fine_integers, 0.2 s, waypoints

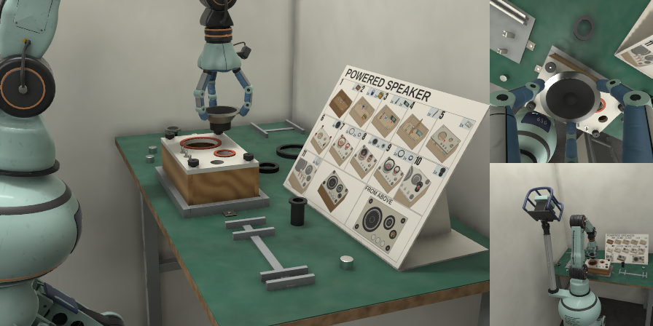R 367 -8 168, 2 0 -100, 1 -100 0, 87, tips 0 -53 146, 44 25 146, -44 25 146. Base. Camera -30 -1246 481, 33 89 -32, 94 -34 0
36695,-760,16831,31394,128,253,8659,0,-5292,14638,4351,2469,14639,-4416,2538,14617,0,0,0

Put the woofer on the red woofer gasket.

32769,-828,16031,31401,-9,-21,7178,0,-2514,14145,818,411,13446,-823,477,13422,-9,4,1
